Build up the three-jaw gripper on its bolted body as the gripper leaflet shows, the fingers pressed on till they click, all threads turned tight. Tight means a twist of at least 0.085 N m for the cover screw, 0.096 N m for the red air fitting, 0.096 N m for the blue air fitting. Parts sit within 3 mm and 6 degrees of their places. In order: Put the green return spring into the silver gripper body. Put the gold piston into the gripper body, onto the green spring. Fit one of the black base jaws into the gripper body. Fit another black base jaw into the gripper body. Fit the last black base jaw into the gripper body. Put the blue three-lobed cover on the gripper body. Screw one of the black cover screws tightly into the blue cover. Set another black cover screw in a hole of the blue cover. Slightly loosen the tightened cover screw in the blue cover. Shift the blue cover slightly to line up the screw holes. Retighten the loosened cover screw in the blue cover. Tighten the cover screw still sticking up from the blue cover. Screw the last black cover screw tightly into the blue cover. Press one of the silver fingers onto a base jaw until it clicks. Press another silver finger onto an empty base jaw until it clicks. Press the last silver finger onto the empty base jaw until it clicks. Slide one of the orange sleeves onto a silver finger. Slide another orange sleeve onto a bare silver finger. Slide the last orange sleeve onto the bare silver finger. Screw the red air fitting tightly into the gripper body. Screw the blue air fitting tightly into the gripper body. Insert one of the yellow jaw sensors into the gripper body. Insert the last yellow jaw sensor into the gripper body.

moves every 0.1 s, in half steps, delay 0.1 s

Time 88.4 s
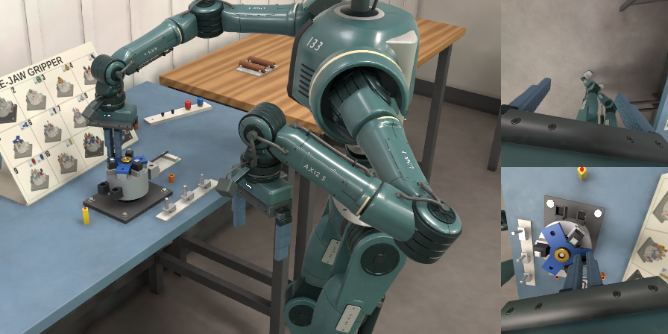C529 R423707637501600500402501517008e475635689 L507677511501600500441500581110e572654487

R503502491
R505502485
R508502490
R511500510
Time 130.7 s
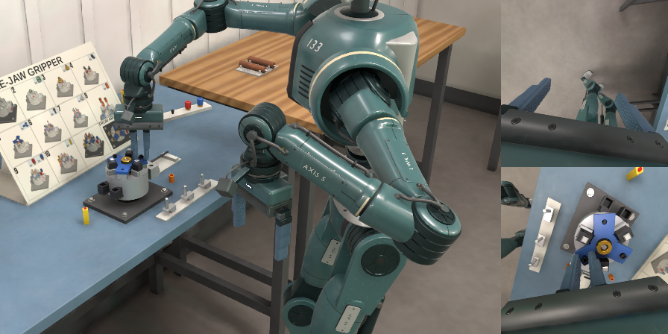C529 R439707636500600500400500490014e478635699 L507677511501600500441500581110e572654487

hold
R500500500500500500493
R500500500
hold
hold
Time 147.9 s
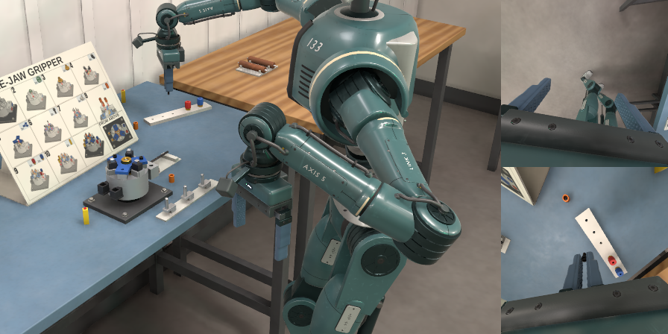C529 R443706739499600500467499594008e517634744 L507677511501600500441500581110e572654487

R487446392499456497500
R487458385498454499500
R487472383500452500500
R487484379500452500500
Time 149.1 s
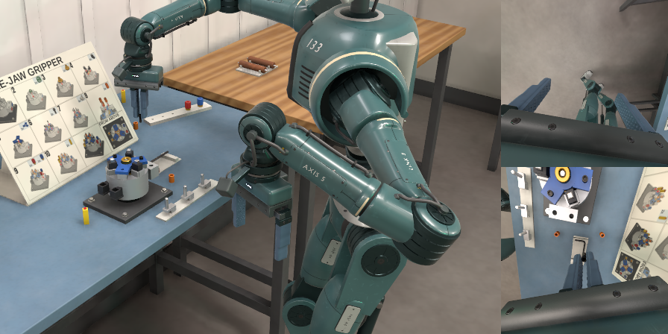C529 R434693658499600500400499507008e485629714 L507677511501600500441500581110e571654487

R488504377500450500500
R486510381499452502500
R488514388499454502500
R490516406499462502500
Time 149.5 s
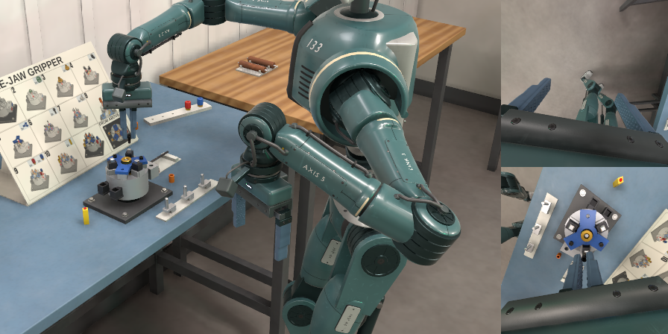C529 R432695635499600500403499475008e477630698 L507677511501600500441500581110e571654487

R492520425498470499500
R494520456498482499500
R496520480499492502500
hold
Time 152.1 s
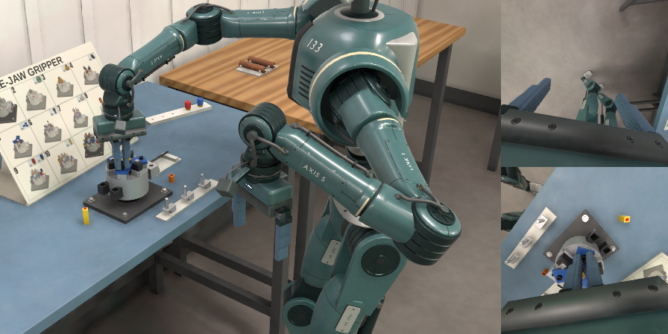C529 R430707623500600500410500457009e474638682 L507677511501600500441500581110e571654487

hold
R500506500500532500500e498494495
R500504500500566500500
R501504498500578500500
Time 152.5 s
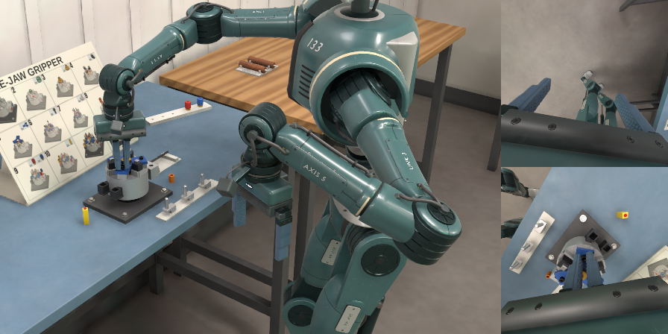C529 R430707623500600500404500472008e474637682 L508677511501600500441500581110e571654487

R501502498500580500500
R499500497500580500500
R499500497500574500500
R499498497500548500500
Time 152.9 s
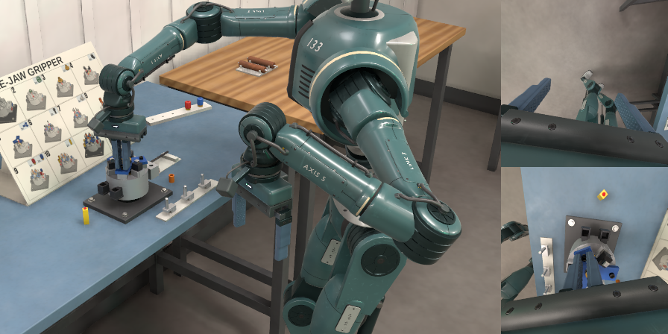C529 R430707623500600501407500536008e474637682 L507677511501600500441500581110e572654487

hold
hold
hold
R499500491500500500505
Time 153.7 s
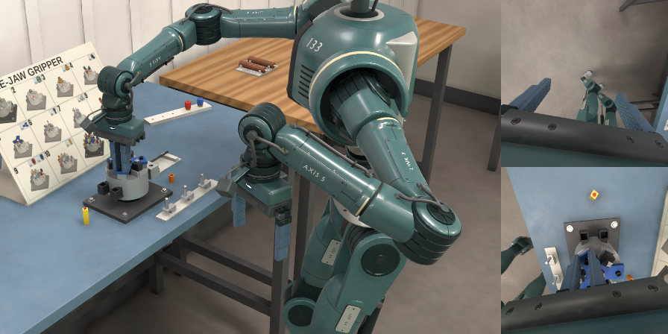C529 R430707621501600501410500544014e474637680 L507677511501600500441500581110e572654487

R517498523498498499497
R508500526
R491500514
R480500491
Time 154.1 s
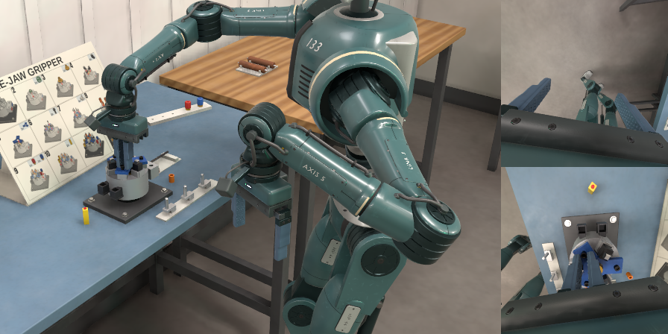C529 R431707624500600500410500543011e474636684 L507677511501600500441500581110e571654487

R478498473
R490500475
R508500488
R520500509
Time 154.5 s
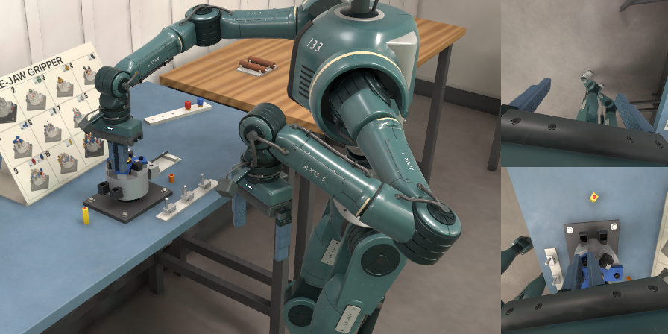C529 R429707620501600500410501543011e474637679 L507677510501600500441500581110e572654487

R522498527
R510498527501500498500
R493500514
R480500491
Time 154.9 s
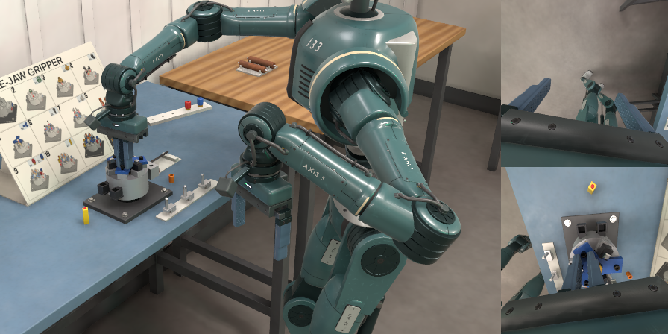C529 R431707624501600500410500543011e474636684 L507677511501600500441500581110e571654487

R478500473
R490500473
R507500486
R520500509
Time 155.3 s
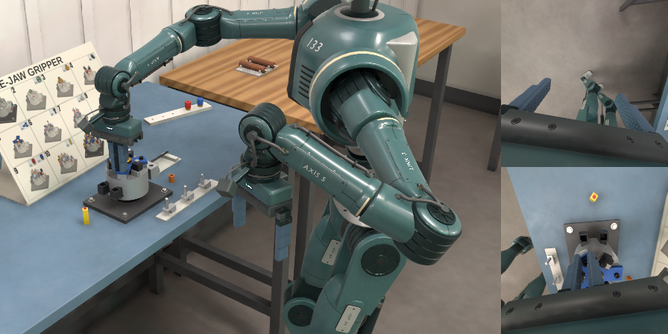C529 R429707620501600501410501543012e474637679 L507677510501600500441500581110e572654487

R522500529
R510500527
R493500514
R480500491
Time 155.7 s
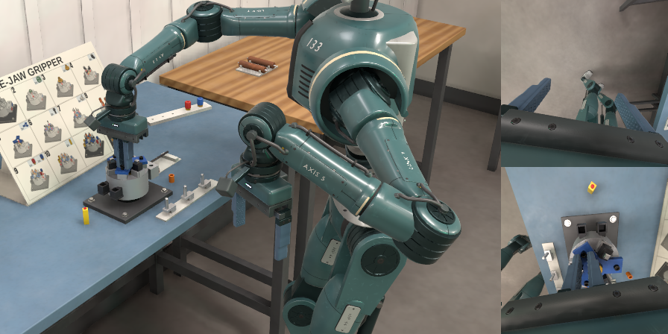C529 R431707624500600500410500543011e474637684 L507677511501600500441500581110e571654487

R478500473
R490500473
R507500486
R520500509
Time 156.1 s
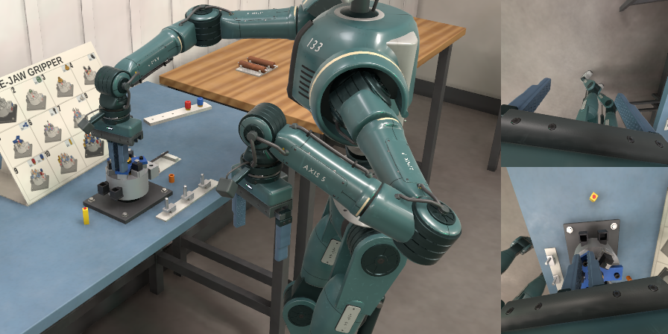C529 R429707620501600501410501543011e474637679 L507677510501600500441500581110e572654487

R522500527
R510500527
R491500514
R480500491
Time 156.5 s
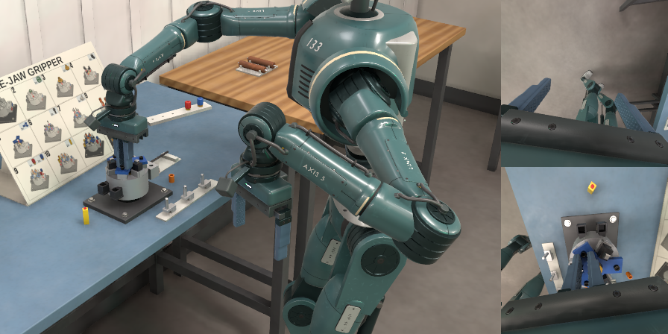C529 R431707624501600500410501543012e474637684 L508677511501600500441500581110e572654487

R478500473
R490500475
R509500486
R520500509
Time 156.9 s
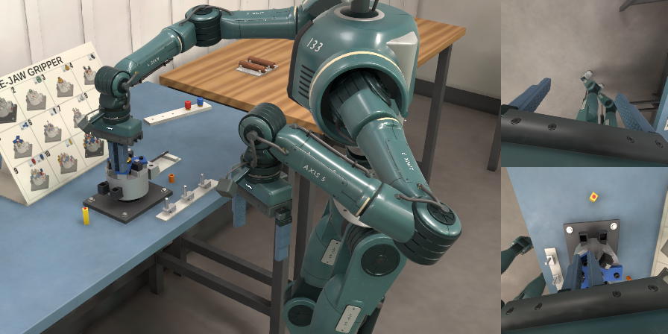C529 R429707620501600501410501543011e474637679 L507677510501600500441500581110e572654487

R522500527
R510500527
R493500514
R480500491
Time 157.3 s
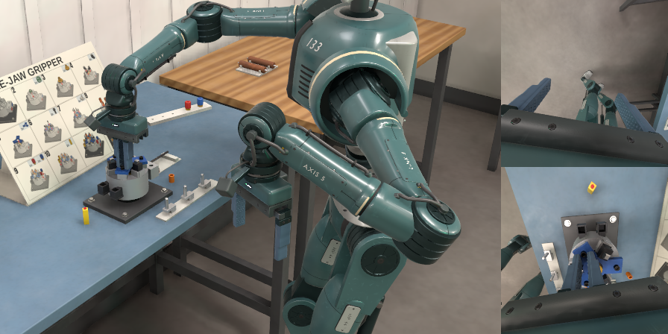C529 R431707624500600500410500543011e474637684 L507677511501600500441500581110e571654487

R478500473
R490500475
R507500486
R520500509
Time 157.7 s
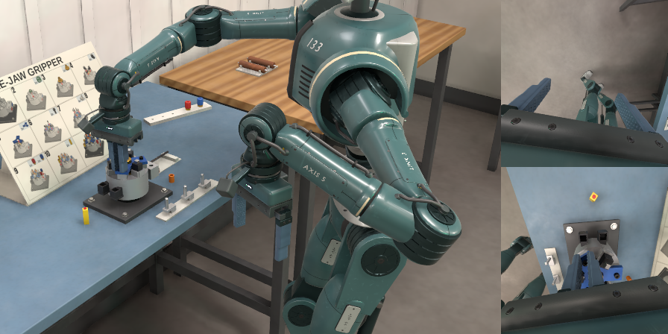C529 R429707620501600501410501543011e474638679 L507677510501600500441500581110e572654487

R522498527
R510500527
R491500514
R480500491
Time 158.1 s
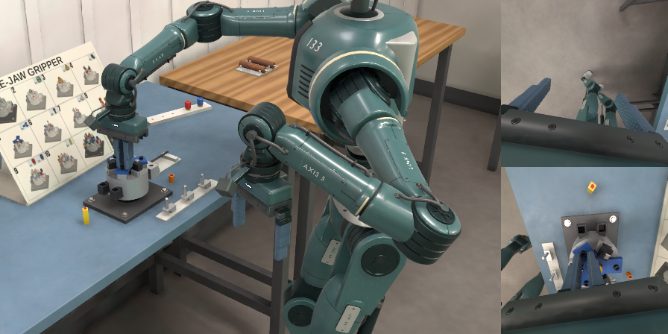C529 R431707624501600500410501543012e474637684 L508677511501600500441500581110e572654487

R478500473
R490500473
R507500486
R520500509
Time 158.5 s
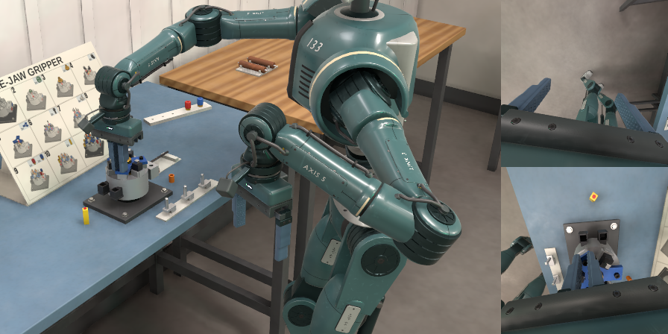C529 R429707620501600501410501543011e474638679 L507677510501600500441500581110e572654487

R522500527
R510500527
R491500514
R480500491
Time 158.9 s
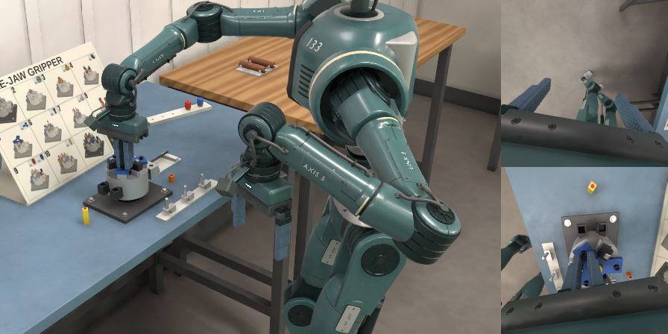C529 R431707625500600500410500543011e474637684 L507677511501600500441500581110e571654487

R478500471
R490500473
R506500487
R520500509
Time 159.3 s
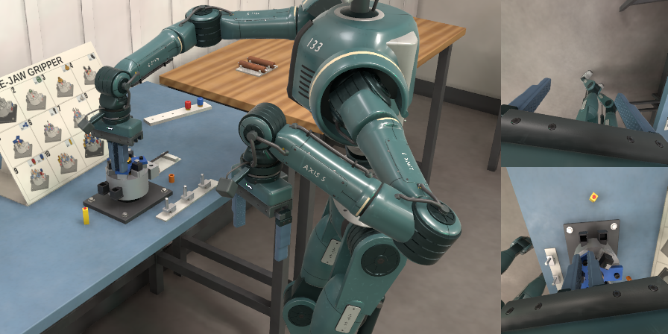C529 R429707620501600501410501543011e474638679 L507677510501600500441500581110e572654487

R522498527
R510500527
R492500516
R482500492
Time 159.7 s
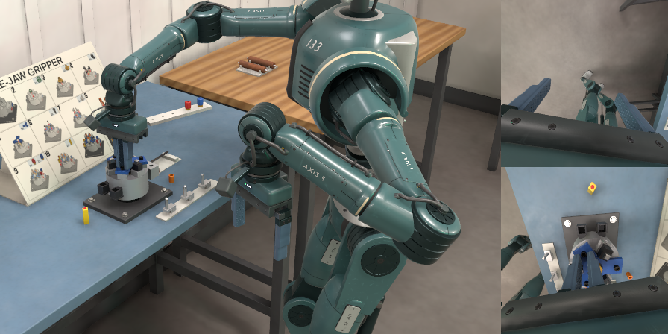C529 R431707624500600500410500543011e474637684 L507677511501600500441500581110e571654487

R479500476
R489498483
R504498501
R507498509
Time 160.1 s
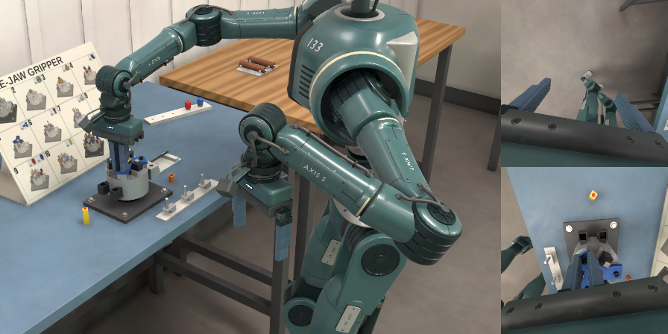C529 R429707621501600501410501543011e474638680 L507677510501600500441500581110e572654487

hold
hold
hold
R500500500500500500489
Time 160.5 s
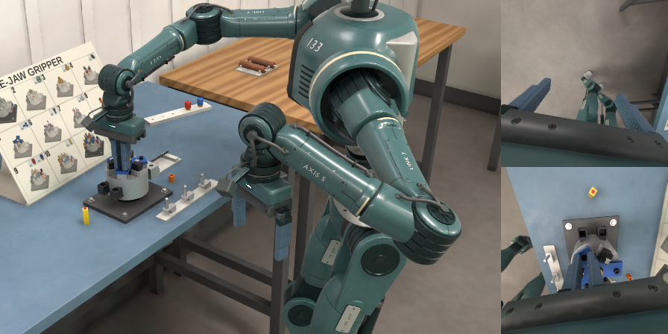C529 R430707622501600501410500543011e474637682 L507677510501600500441500581110e572654487

R500500500500508500500
R500500500500546500500e499492497
R500500500500586500500
R500500500502602501500
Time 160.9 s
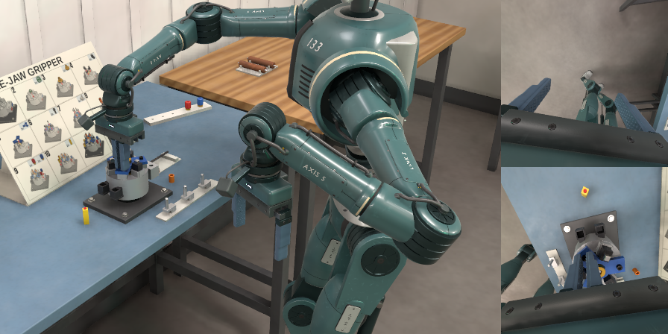C529 R430707622501600500423500563007e474637682 L507677511501600500441500581110e572654487

R500500500502606501500
R500500500500608500500
R500500500500464500500
hold
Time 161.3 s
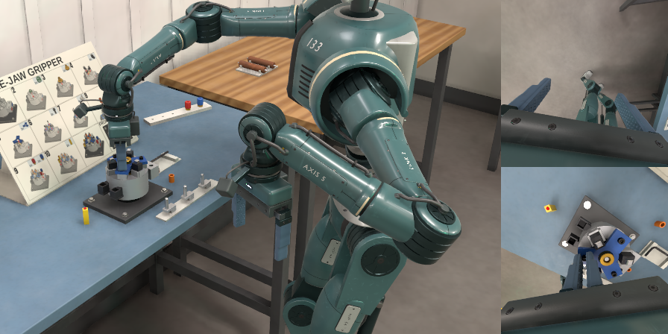C529 R430707622501600500480500598008e474636681 L507677511501600500441500581110e572654487

hold
hold
hold
R500500500500516500500
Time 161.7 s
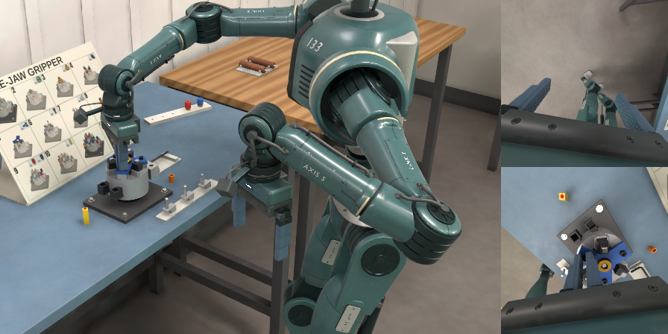C529 R430707622501600501447499585007e474636681 L507677511501600500441500581110e572654487

R500500500500532500500
R500500500500526500500
hold
hold
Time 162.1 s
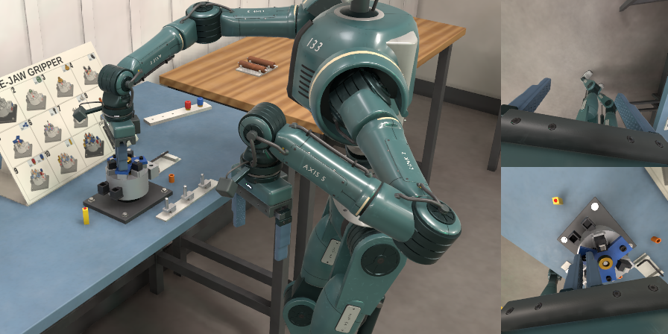C529 R430707622501600501461499592007e474636681 L507677511501600500441500581110e572654487

R500500500500502500510
R500500500500500500507
R500500500500500500500
hold
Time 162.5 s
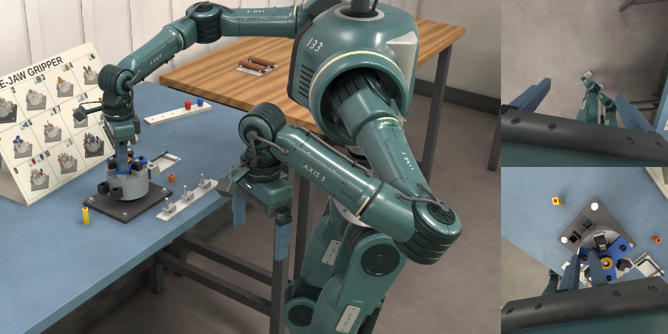C529 R430707622501600501461499592014e474636681 L507677511501600500441500581110e572654487

R500498500
R500490500
R502478501
R518466502
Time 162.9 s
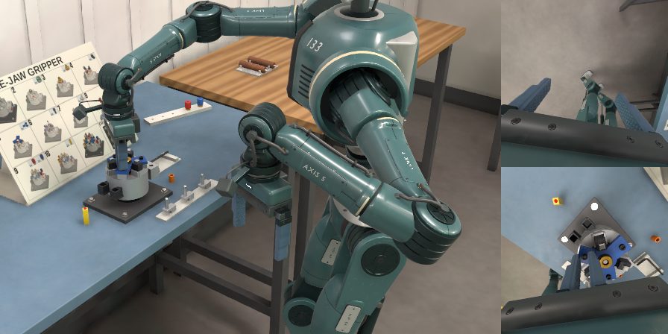C529 R430705622501600501461499592014e474636681 L507677511501600500441500581110e572654487

R540462506
R572468512
R599480520500496500500
R610500525500482500500
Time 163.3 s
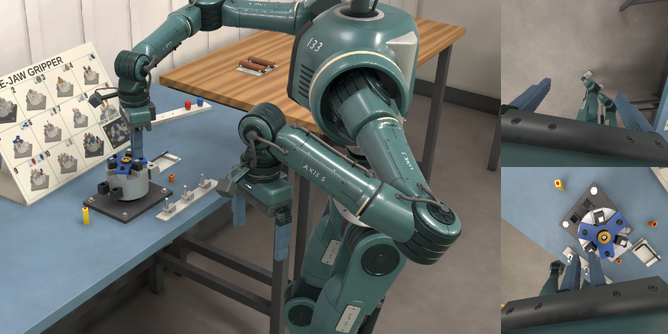C529 R442698624500600501461499592014e475631689 L507677511501600500441500581110e572654487

R610520530500464500500
R594548535501440498500e516514550
R570570535499426497500e515526537
R546576526499438497500e510530525
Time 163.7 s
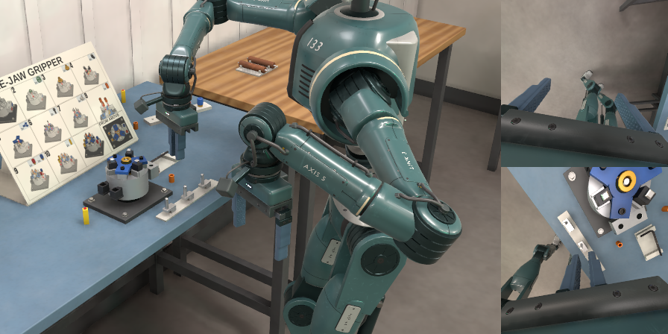C529 R463705631500600501432499574014e479631702 L507677511501600500441500581110e572654487

R524570515500462500500
R511552506500484500500
R504532501
R500514500500500500500
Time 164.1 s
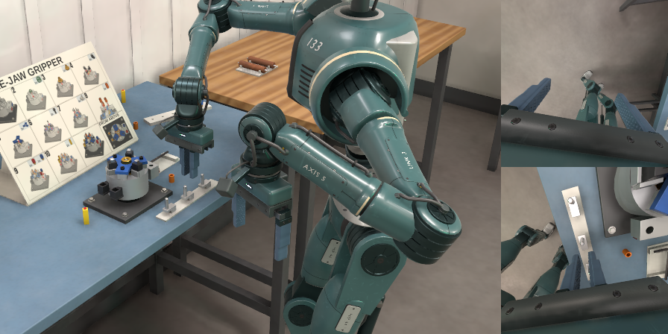C529 R468718634500600500416500555014e480638705 L507677511501600500441500581110e572654487

hold
hold
R500500500500500500513
hold
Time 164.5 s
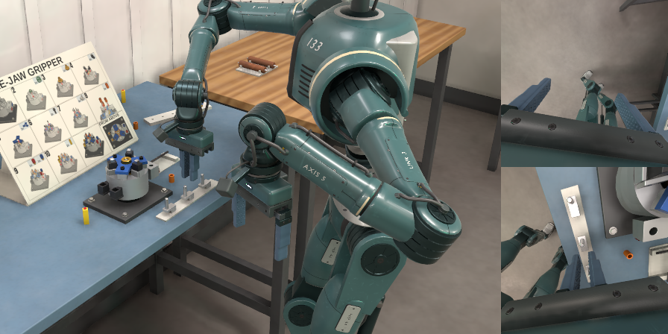C529 R468719634500600500416500555016e480638704 L507677511501600500441500581110e572654487

hold
hold
R498500499
R499510497
R499524496
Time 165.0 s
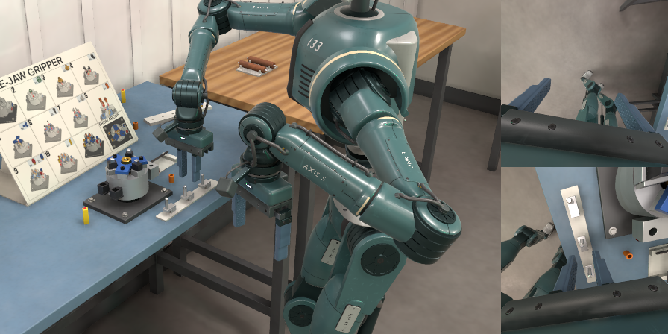C529 R468720634500600500416500555027e480639704 L507677511501600500441500581110e572654487

R499546496
R499562497500498500500
R500554500
R500534500
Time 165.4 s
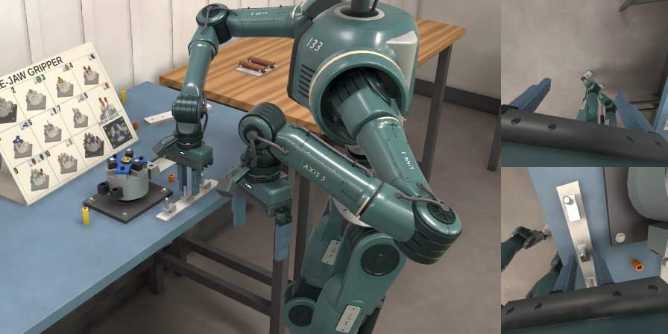C529 R468730633500600500416500554027e480644702 L507677511501600500441500581110e572654487

R500516500
hold
hold
R500500500500500500479
hold
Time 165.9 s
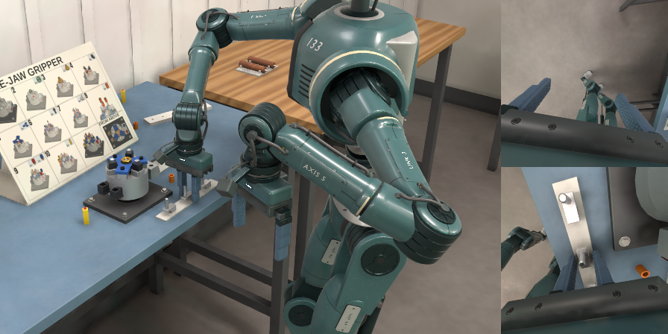C529 R468733633500600500416500554027e480646701 L507677511501600500441500581110e572654487

hold
hold
hold
hold
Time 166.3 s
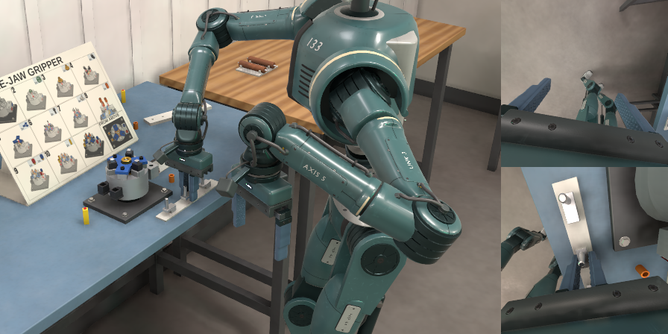C529 R468733633500600500416500554015e480646701 L507677511501600500441500581110e572654487

R500490500
R500476500
R500452500
R496432501
